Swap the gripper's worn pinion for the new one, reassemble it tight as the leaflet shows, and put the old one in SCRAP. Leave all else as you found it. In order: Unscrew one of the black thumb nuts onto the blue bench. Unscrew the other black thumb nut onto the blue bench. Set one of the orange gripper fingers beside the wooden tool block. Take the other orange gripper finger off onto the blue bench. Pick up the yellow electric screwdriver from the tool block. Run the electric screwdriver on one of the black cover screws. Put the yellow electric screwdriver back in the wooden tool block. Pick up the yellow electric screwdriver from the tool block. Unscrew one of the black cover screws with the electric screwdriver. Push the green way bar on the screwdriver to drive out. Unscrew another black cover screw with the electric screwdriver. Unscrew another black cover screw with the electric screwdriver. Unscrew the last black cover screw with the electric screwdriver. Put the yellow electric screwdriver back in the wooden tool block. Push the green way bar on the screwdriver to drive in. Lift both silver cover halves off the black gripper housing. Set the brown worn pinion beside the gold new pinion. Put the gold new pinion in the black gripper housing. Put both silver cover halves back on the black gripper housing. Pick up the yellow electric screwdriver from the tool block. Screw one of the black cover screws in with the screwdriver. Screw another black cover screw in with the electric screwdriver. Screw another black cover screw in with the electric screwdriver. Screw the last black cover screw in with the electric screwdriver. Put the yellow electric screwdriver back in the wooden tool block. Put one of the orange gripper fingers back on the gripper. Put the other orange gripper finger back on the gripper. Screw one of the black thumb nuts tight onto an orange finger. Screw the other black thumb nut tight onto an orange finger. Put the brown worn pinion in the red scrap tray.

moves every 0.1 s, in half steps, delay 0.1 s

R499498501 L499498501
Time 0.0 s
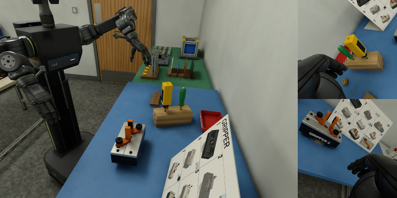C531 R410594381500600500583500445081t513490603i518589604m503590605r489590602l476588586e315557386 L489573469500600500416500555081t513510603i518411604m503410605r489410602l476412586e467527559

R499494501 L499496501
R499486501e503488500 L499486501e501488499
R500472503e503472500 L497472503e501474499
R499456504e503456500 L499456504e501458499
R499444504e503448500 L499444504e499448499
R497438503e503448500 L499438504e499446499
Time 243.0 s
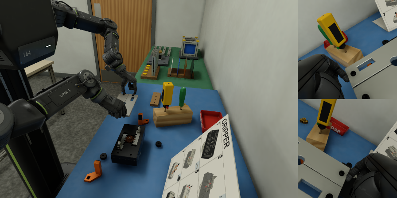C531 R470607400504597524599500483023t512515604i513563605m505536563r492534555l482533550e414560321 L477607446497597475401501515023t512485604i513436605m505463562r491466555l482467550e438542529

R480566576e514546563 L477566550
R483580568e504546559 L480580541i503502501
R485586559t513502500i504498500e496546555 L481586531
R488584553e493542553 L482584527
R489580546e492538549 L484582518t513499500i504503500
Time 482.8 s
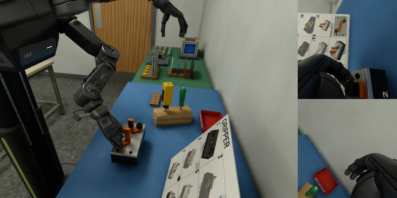C531 R524531433502600499599499512058t512504605i518574606m503575606r489575602l477577591e447499377 L474614367538590523449500586024t512479605i520443606m505444606r491466555l482467549e452562453

Lt502488497i500504499m500505498
L499498501500498500500t504475491i499509496m499511495r500500498l500499498
L497498500500502500500t505464484i498515494m499516492l501500498e506492500
L497496500500506500500t505464483i497516494m499517492r500500497l501500498
L497496500500518500500m499518492l501500498
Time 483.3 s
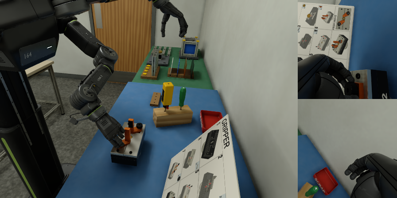C531 R524531433502600499599499512058t512504605i518574606m503575606r489575602l477577591e447499377 L474614367537589526443500582019t512477605i520445605m505445605r491466554l482467548e450563449

L497496500500532500500i497517494r500500498
L496498502500542500500m500518491r500500498l500500498
L497498503500548500500r500500498l500500498
L497498503499550499500
L496498502499550499500t500466483r500500498l500499498
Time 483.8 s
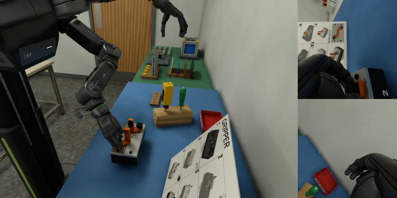C531 R524531433502600499599499512058t512504605i518574606m503575606r489575602l477577591e447499377 L474614367543589516466500594019t516476605i519444605m505446606r491466551l482467545e453561455

L496498502500540500500
L496500499500524500500t496467484i499520492r500499498
hold
Lt494468485l500499499
hold
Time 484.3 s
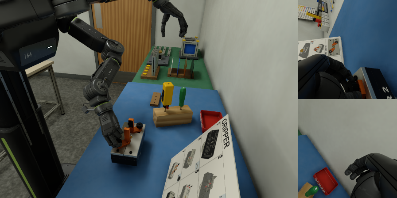C531 R524531433502600499599499512058t512504605i518574606m503575606r489575602l477577591e447499377 L474614368545589506487500599018t519475604i521444605m505445606r492466548l482466544e456558461

Lt493467485i496518494r500499499
hold
Lt497475490i497513495m499514493
Lt498491497i500505498m500505498
Lt501500500i501500500m501500500r500501501
Lt500501500i501499500m501499500
L497496500t500501500i501498500m500498500
L497478500t500501500i501498500m500498500e510482501
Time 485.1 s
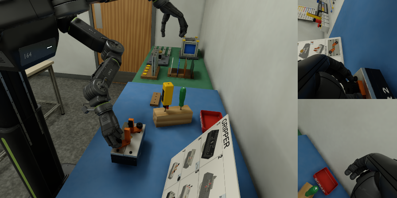C531 R524531433502600499599499512058t512504605i518574606m503575606r489575602l477577591e447499377 L474614367545589506487500599022t519478605i521443605m505444606r492466548l482465543e456558460

L497456500t499505500i500495500m500494499r500500501l500500501
L499432501t496507500i499495500m500494499r500500503
L499420501t495506500m500496499l500502504
L497412500t495502500l500501503
L497416500i499500500r500500502l501501505
